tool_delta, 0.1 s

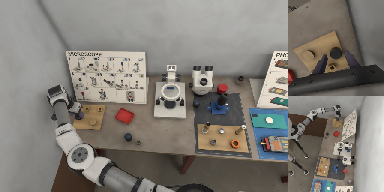R -445 883 441, -1 100 1, -97 -1 26, 56. Base. Camera 924, -7 85 52, 100 8 0

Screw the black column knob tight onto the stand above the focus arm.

R501500514500500500499 B500500500
